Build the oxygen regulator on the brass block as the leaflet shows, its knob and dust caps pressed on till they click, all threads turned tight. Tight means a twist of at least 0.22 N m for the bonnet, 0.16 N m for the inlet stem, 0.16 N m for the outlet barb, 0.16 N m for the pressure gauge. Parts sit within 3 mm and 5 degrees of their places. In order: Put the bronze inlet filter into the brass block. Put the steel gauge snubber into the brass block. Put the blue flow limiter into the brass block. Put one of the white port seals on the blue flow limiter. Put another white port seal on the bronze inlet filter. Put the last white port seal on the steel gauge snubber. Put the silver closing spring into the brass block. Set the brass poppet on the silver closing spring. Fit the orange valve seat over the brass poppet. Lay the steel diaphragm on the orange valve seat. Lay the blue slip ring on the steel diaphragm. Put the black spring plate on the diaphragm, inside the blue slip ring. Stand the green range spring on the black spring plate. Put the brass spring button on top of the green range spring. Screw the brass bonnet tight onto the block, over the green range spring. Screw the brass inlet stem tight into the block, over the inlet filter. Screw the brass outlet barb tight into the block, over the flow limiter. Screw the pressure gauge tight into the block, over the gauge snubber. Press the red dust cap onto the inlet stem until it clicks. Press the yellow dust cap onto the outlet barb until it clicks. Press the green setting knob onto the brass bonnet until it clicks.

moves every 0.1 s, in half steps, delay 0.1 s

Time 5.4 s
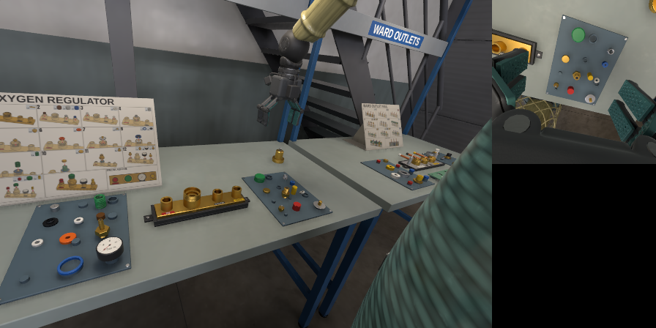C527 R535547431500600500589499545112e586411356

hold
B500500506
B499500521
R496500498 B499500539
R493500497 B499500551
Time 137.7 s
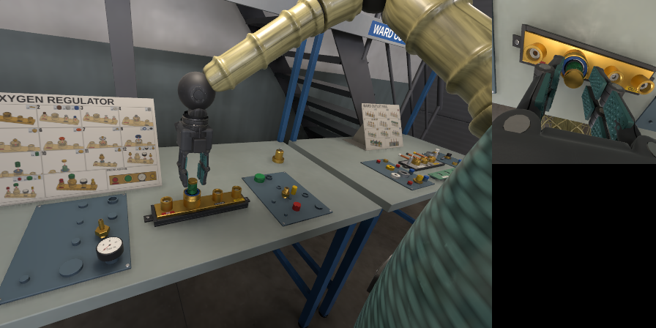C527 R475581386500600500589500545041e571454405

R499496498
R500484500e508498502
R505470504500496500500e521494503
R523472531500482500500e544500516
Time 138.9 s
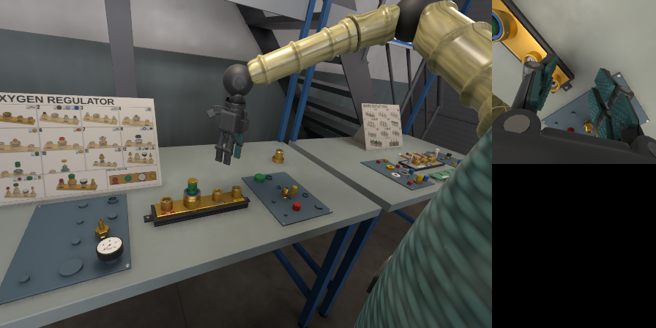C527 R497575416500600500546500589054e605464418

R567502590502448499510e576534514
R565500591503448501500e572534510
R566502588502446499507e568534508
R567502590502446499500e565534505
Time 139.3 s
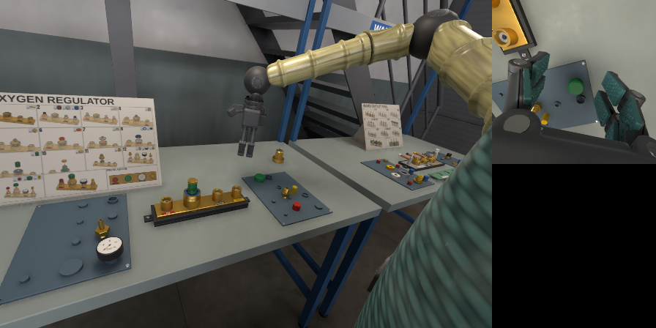C527 R514576438500600500504500600076e623472421

R567502590502446499500e559532502
R565504591502448499500e552532502
R565504591502448499500e549530501
R564504590503446501500e543530500
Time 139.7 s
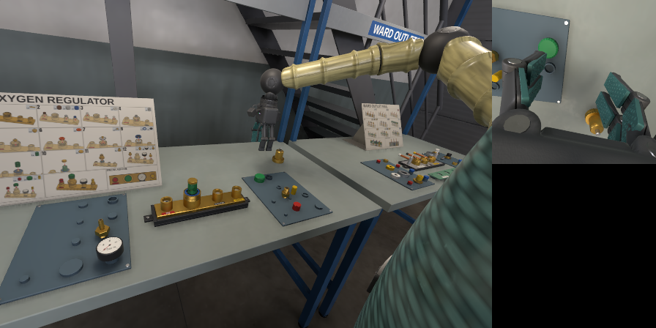C527 R527576455500600500469500595080e636479422

R567506590503446501500e540530500
R567504590502448499500e533528500
R564504590502448499500e526524500
R560508583502450499500e520526501
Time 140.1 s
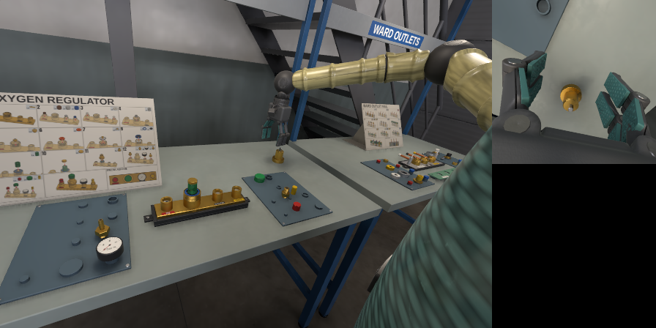C527 R543578477500600499431500572080e644486422

R555510576502454499500e516524502
R546510563503462501500
R535512549503472501500
R518516527502484499500
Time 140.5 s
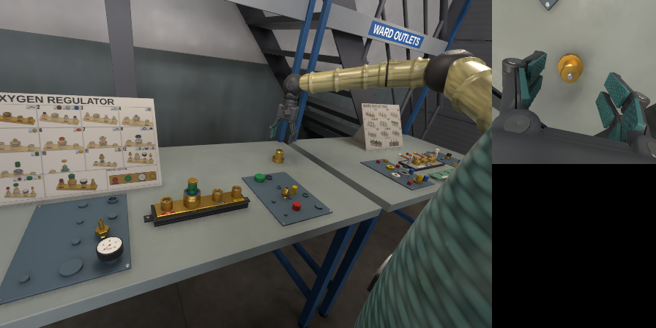C527 R555580492499600499412500547080e648491422

R506518508502494499500
R500516500
R499510498
hold
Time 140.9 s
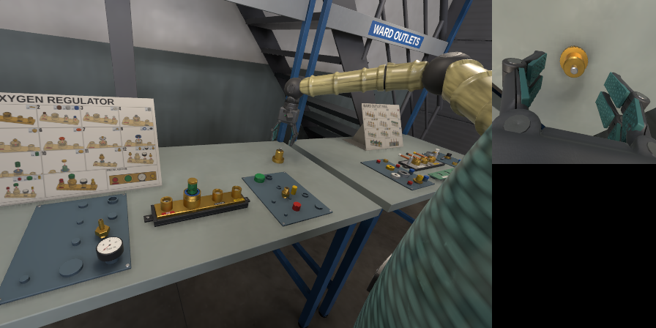C527 R557584495500600500410500543080e647493423

hold
hold
hold
R499512498500500500472
R501526497
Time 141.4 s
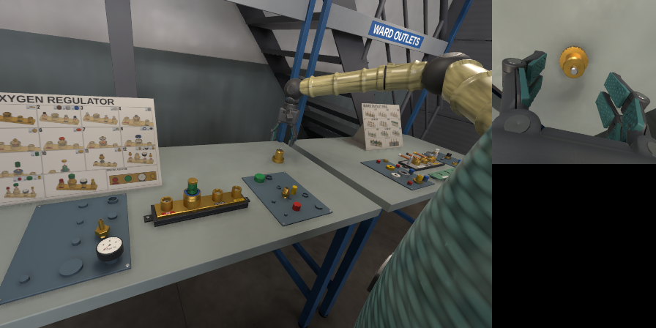C527 R557584495500600500410500543080e647493423

R501540497e496518505
R499546498e494522506
R500548500e494524506
R499540498
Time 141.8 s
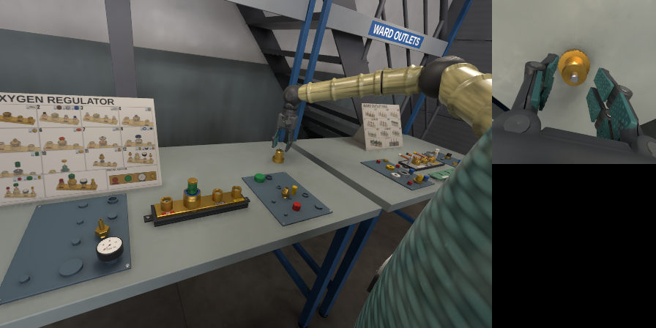C527 R557592495500600500410500543052e646496424

R499530498
R499518498
R501512497
R501506497500500500473
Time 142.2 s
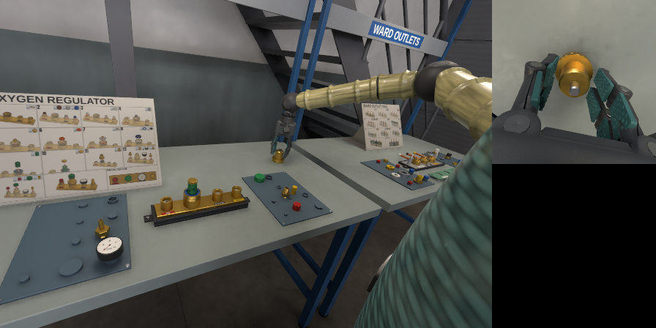C527 R557599495500600500410500543052e645499425

hold
hold
hold
hold
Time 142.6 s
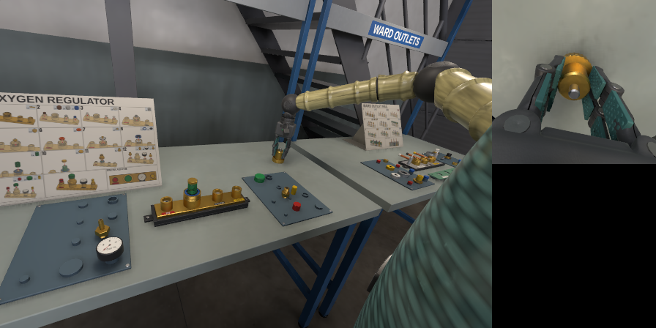C527 R557600495500600500410500543036e645499425

hold
R499482498
R494464494500496500500
R481444474500486500500
R465434451502474499500
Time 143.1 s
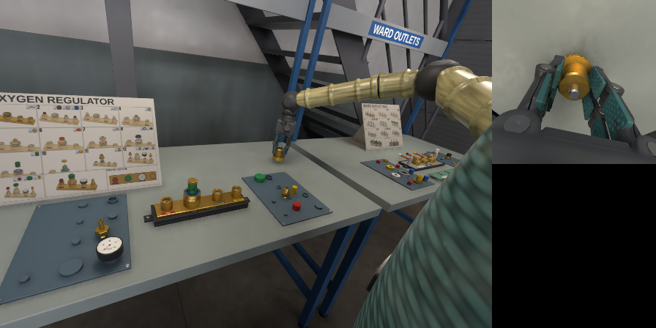C527 R556596494500600500409500541036e645498424

R449436430502464499500e503472493
R439446418500456500500e498480497
R434458412500452500500e489478498
R433464410498450501500e481480500
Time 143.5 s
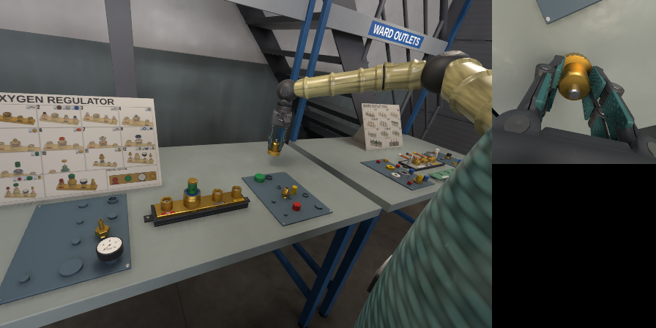C527 R545584479500600501401500514036e646492423

R432468408497450499500e475482502
R431468407500450500500e471480503
R430472405500450500500e463478503
R431476407498450501500e462482504
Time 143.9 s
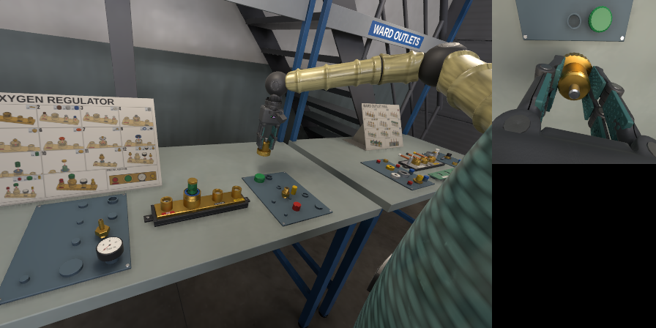C527 R531578460500600501403501477036e641488423

R429476408498450501500e454482504
R431480407500448500500e450484504
R431480407500448500500e447486504
R431480407498450501500e442484503
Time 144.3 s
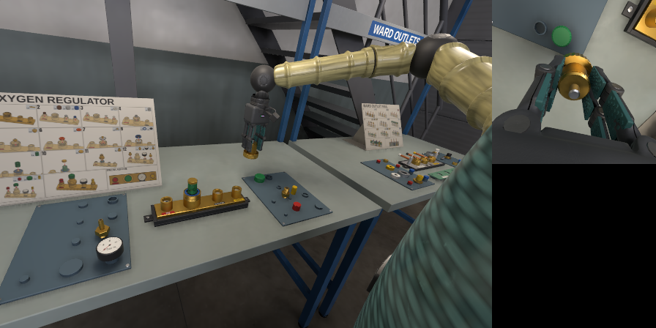C527 R516574440500600501419501442036e632483424

R431482407498450501500e439486502
R431484407500450500500e433486501
R430486405500448500500e428488500
R431486407500448500500e427488498
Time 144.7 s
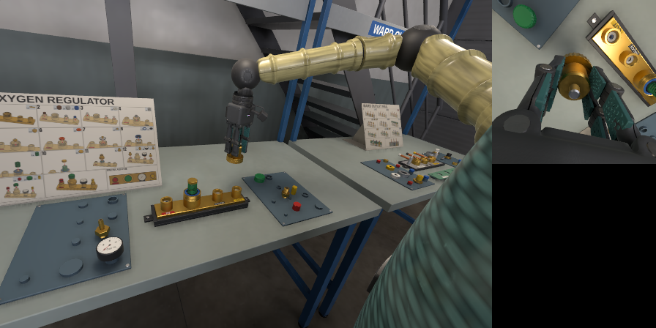C527 R501571420500600500446501416036e618480424

R433486405498448501500e425490495
R434488407498450501500e423492493
R435490413498454501500e422496491
R440492420500456500500e427496491
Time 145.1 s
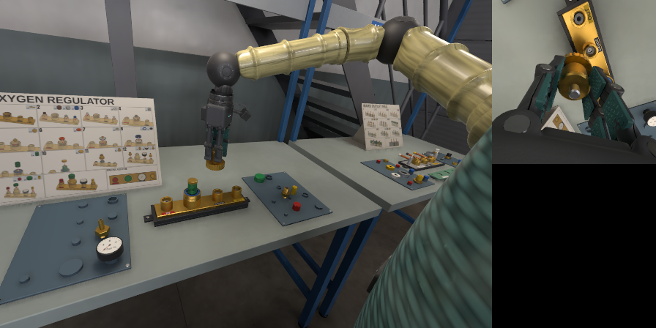C527 R486569401501600500481500402036e602478424

R450494432501464502500e438498490
R462496446499472503500
R476498463498480501500
R483502478500488500500
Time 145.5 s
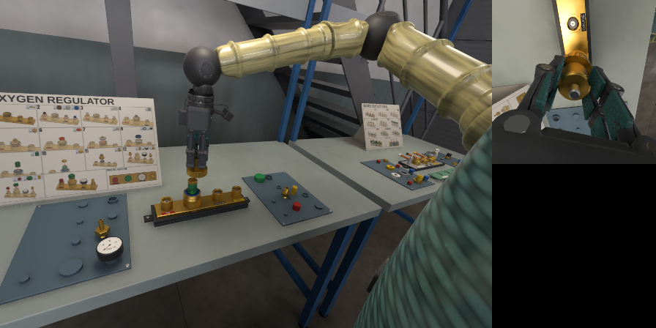C527 R476568387500600500506500400036e588477422

R491506489500494500500
R498506497
hold
hold
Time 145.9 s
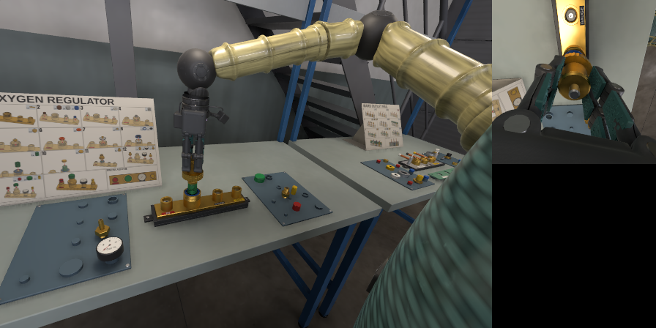C527 R475570385500600500510500401036e584478421

hold
hold
R499508498
R499518498
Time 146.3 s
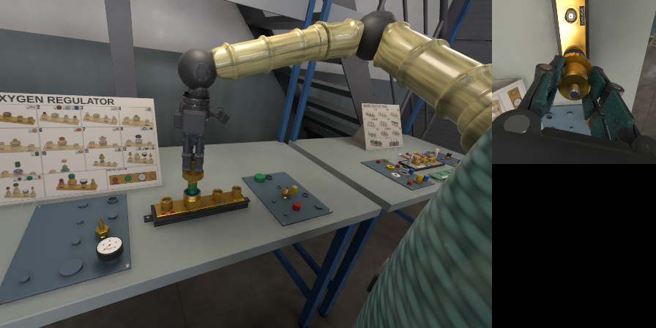C527 R475570385500600500510500401036e585478421

R500526500e496518505
R500530500
R502532499
R501530497
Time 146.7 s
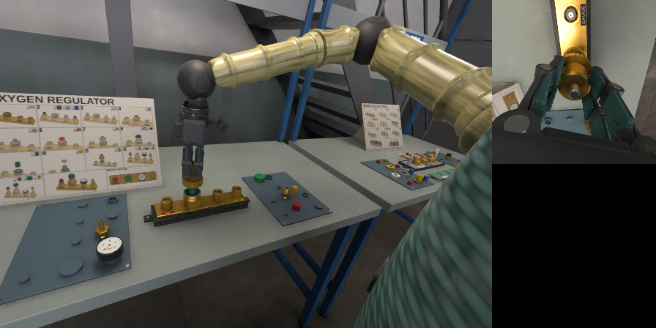C527 R475576385500600500510500401036e583481422

R499528498
R499528498
R500524500e496518505
R501516497500504500500
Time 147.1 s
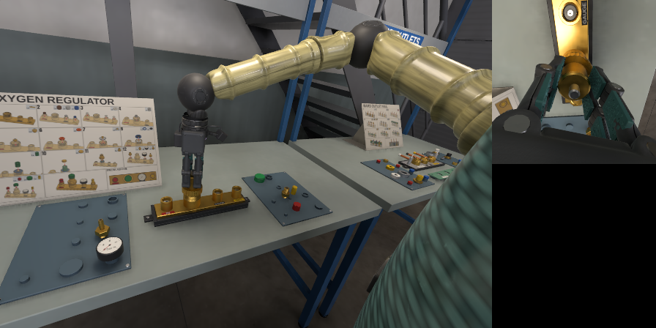C527 R475583385500600500510500401036e582483422

R500506500500524500500
R500504500500548500500
R500504500500572500500e497490495
R500504500500592500500
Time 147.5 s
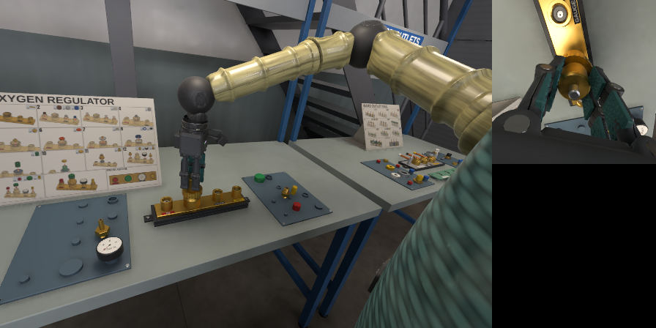C527 R475584385500600500486500401036e581483422

R500504500500604500500e493484493
R499504498499606498500
R499504498497608499500e491476489
R499504498500608500500e493476490
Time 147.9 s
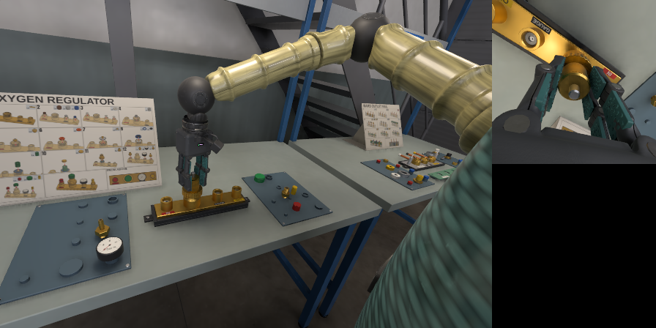C527 R475584385500600500422500437036e580480420

R499504498500608500500
R499502498499608498500e488472486
R499502498499610498500
R499502498499610498500e486470483
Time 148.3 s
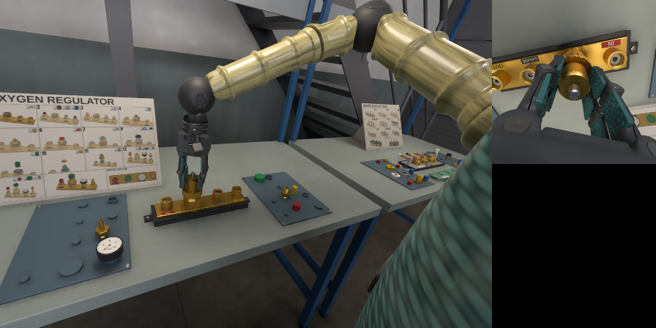C527 R475584385500600500401500512036e578474418

R499502498499608498500
R499502498499606498500e485468481
R499502498499606498500
R499502498499608498500e482466476
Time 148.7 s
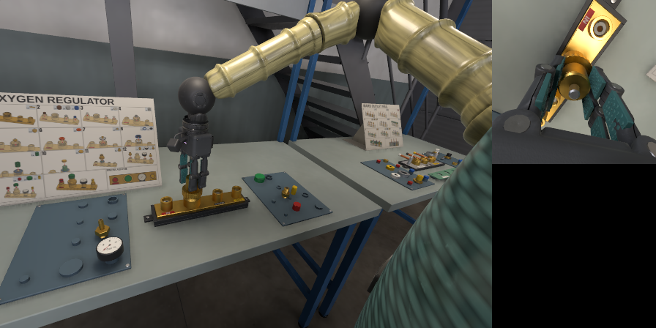C527 R475584385500600500440499580036e575466414

R499502498499608498500
R499502498497610499500e478462471
R498502497497612499500e476460468
R498502497499614498500e474460464
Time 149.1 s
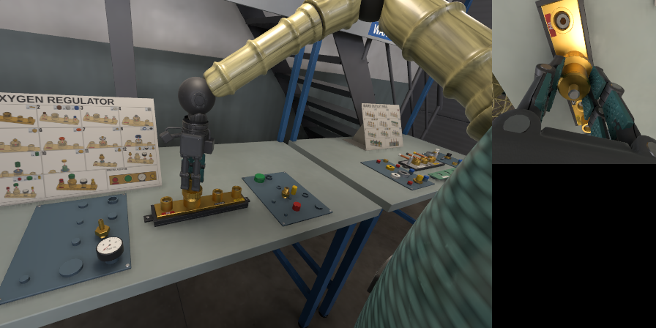C527 R475584385500600500516500599036e571458408

R498502497499612498500
R498502497499612498500e467456454
R499502496499612498500
R499502496499612498500e462454446
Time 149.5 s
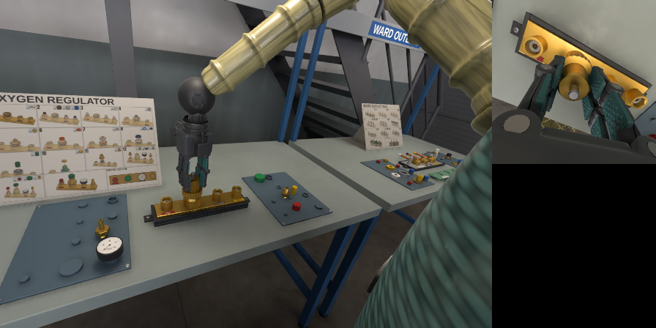C527 R475584386500600500584500554036e565448399

R499502496499612498500
R499502496499612498500e455458436
R499502496499612498500e456462433
R499502496499612498500
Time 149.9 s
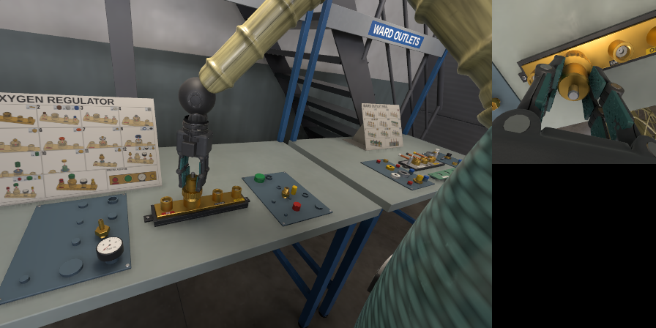C527 R475584386499600500596501473036e557439387

R499502496499612496500e450470428
R499502496499614496500
R499502496499606498500e453480433
R501502497499584498500e458484439
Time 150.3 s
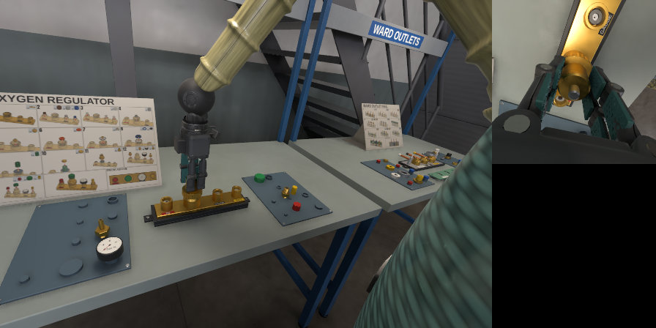C527 R475584386500600500545500411036e548431372

R501502497499558498500e460488440
R501502497499530498500
hold
hold
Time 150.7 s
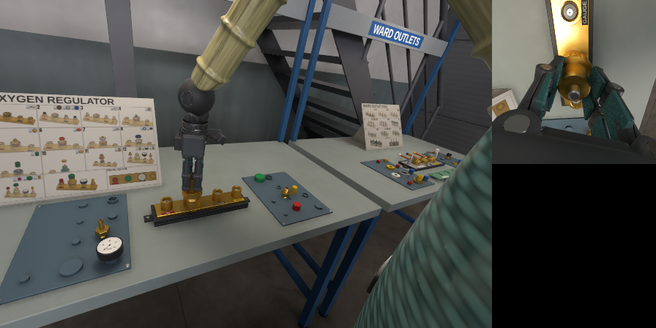C527 R475584386500600500510500400036e541429361

R501504497500498500533
hold
hold
hold
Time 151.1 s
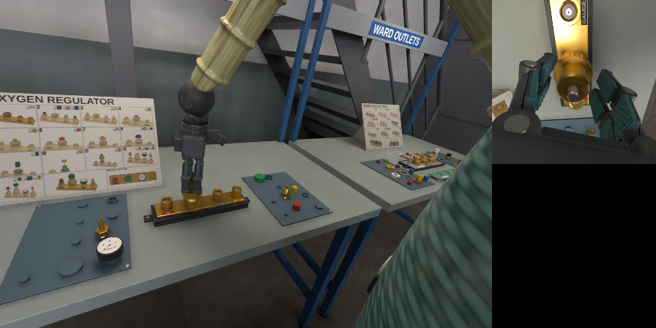C527 R475584385500600500510500401069e540429360

R500498500500494500500
R499496498500472500500
R497496499500446500500
R500498500500418500500e534512554
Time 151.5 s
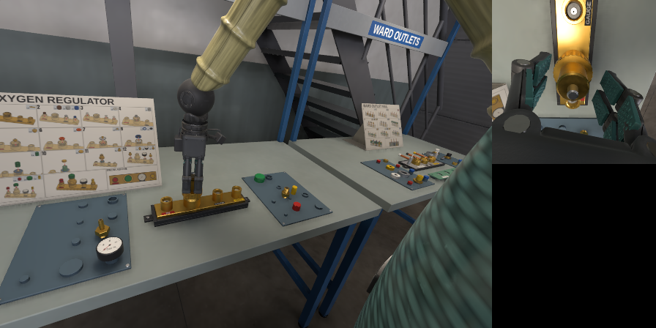C527 R475584385500600500519500402069e541429362

R501500502500396500500
R501500502501388502500e547526575
R500500500501388502500
R499498498501388502500e546534573
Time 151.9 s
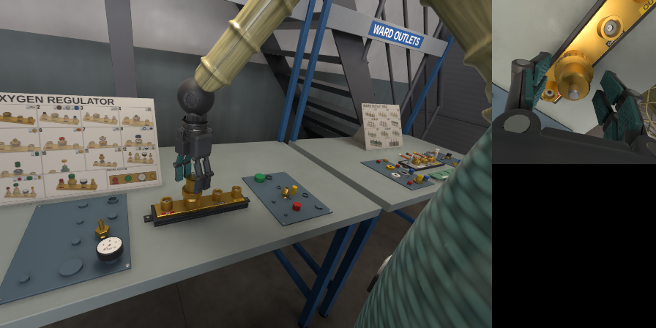C527 R475584385500600500585500447069e549433375

R499500498500390500500
R500502500500390500500e544546570
R500504500500388500500
R500504500500388500500e538550561
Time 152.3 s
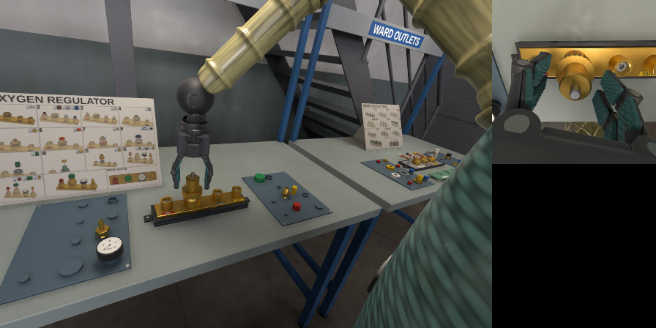C527 R475584385500600500599500517069e559441390

R500504500501388502500
R502506499501388502500e533552553
R501508497500388500500
R500508500500388500500e524552544
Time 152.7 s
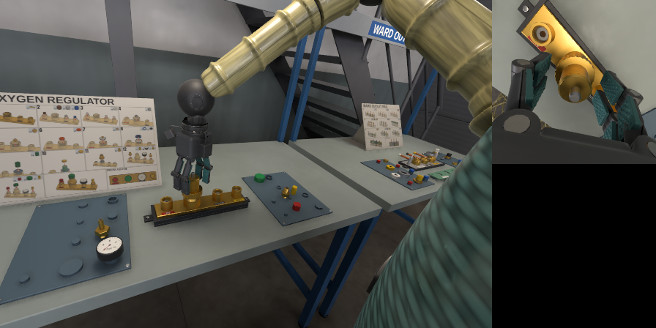C527 R475585385500600500544500590069e566451402

R498508501501390502500e524550539
R500508500501392502500e521548536
R502508499500392500500e517544529
R500508500500392500500e515540526
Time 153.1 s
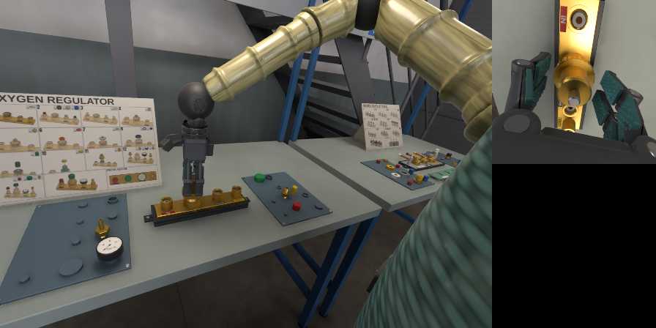C527 R475587385500600500465500594069e571462410

R499508498501394502500e513540523
R499508498501394502500e514538522
R502506499501394502500e512536518
R500504500500394500500
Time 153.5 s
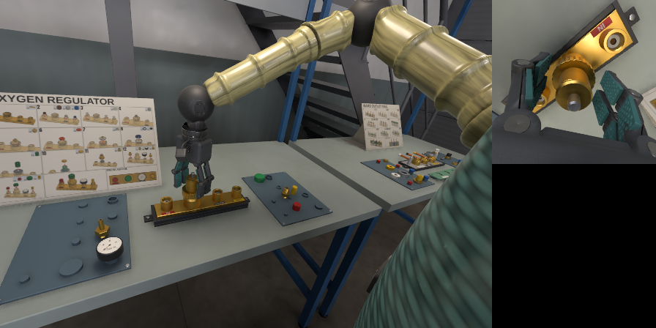C527 R475589385500600500408500540069e574471415

R500506500500392500500e508532516
R499506498501392502500e511536517
R500504500501394502500
R500502500501396502500e508526512
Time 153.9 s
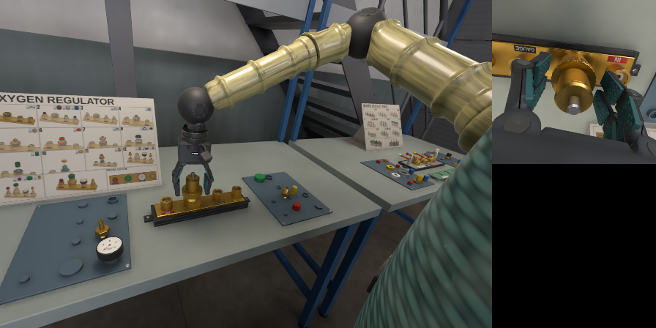C527 R475590385500600500408500462069e577478419

R500500500501398502500e510526512
R499500498500398500500e507526510
R500500500500398500500
R500500500501404502500e507518507
